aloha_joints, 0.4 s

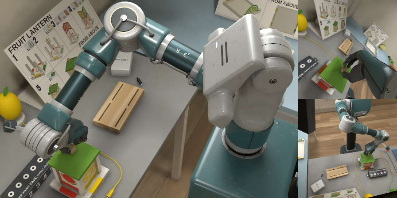R joints 104 7 -116 93 -87 102 -16, 496 -9 202, 1 -2 -100, 12 -99 2, 18, tips 15 31 125, 25 64 126, 6 64 126, -10 43 56, -22 41 51. Torso joints 748. Base. Camera 40 424 1092, 28 -58 -76, -90 -43 0
[1.820, 0.121, -2.026, 1.624, -1.517, 1.782, -0.272, 0.19, 0.015, 0.031, 0.125, 0.025, 0.064, 0.126, 0.006, 0.064, 0.126, -0.010, 0.043, 0.056, -0.022, 0.041, 0.051, 0.748, 0.000, 0.000, 0.000]

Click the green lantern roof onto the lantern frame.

[1.998, 0.141, -1.982, 1.716, -1.358, 1.835, -0.267, 0.53, 0.015, 0.014, 0.125, 0.024, 0.080, 0.125, 0.006, 0.081, 0.126, -0.010, 0.040, 0.063, -0.021, 0.039, 0.057, 0.749, 0.000, 0.000, 0.000]
